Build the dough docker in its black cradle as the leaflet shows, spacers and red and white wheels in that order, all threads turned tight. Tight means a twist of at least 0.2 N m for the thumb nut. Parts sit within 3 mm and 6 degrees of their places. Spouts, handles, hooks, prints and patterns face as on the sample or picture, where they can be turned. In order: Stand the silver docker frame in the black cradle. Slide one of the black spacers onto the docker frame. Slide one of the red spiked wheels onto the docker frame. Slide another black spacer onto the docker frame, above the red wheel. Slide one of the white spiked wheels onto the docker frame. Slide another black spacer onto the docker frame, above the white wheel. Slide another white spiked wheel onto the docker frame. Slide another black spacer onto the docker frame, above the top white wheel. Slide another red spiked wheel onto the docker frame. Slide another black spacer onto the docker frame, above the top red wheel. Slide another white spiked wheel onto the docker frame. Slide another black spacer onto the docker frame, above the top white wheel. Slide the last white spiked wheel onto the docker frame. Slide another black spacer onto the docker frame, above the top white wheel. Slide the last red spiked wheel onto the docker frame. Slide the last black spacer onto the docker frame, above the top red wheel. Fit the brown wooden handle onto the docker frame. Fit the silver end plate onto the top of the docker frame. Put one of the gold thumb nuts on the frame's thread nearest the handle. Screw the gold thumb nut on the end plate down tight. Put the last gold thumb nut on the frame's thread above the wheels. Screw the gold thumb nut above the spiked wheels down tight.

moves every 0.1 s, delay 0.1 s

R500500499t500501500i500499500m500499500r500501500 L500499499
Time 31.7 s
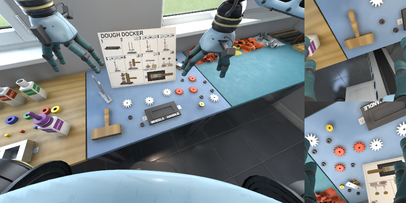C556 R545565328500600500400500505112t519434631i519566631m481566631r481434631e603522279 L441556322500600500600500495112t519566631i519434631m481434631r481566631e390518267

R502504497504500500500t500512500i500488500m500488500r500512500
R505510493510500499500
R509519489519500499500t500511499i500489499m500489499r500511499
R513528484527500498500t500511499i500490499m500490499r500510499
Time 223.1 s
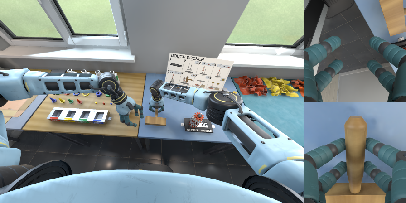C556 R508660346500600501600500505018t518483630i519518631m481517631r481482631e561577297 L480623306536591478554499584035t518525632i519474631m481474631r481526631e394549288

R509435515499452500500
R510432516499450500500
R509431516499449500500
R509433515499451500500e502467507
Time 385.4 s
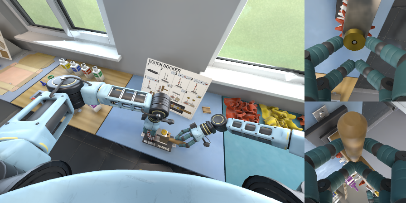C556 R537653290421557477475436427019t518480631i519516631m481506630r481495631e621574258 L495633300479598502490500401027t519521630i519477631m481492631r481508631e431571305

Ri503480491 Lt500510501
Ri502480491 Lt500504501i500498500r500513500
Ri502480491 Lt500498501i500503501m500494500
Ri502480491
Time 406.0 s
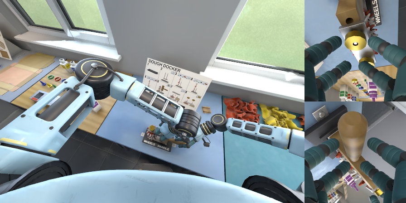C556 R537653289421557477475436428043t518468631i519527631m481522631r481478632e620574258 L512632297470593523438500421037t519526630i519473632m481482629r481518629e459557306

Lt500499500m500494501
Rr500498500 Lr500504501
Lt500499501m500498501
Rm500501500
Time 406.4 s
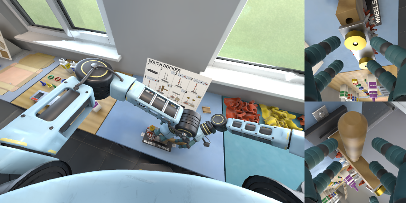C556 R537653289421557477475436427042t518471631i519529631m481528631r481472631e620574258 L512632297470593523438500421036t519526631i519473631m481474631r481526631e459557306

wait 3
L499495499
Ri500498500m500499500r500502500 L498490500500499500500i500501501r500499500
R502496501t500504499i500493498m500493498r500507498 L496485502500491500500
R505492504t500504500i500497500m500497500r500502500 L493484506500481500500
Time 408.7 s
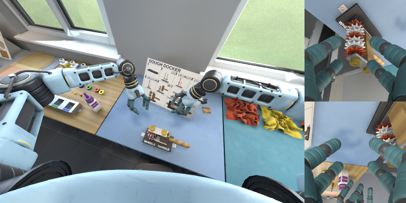C556 R531623323458591502495500400035t518474631i519525631m481526631r481475631e614560276 L483623324529591470572500569035t519526631i519474631m481474631r481525631e405562296

L491499506500474500500
L496499502500488500500
hold
hold
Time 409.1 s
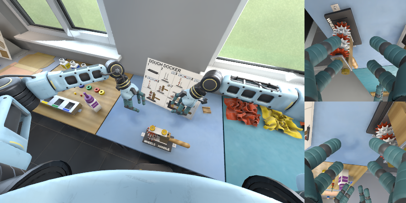C556 R531623323458591502495500400035t518474631i519525631m481526631r481475631e614560276 L481623326536590477554500584035t519526631i519474631m481474631r481525631e400562293

hold
hold
hold
hold
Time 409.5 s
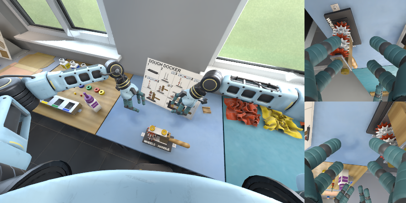C556 R531623323458591502495500400035t518474631i519525631m481526631r481475631e614560276 L481623326536590477554500584035t519526631i519474631m481474631r481525631e400562293

hold
hold
hold
hold
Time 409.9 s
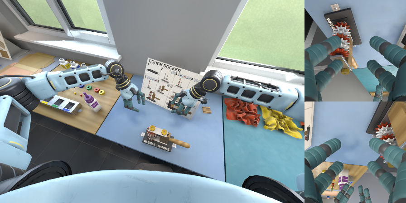C556 R531623323458591502495500400035t518474631i519525631m481526631r481475631e614560276 L481623326536590477554500584035t519526631i519474631m481474631r481525631e400562293

done
